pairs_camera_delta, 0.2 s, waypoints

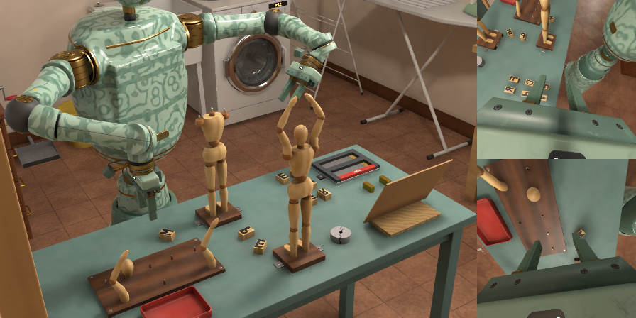R -242 134 1623, 5 88 48, -50 -40 77, 61. L 157 -191 1959, -55 84 0, -54 -35 76, 41. Base. Camera 1049, -4 -88 -48

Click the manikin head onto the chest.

R: position x=-22 y=+42 z=-12 rotation rx=-0.7 ry=+0.1 rz=-0.1 grip=-3 | L: position x=+0 y=+0 z=+0 | base forward=+0 left=+0 turn_left=+0.0
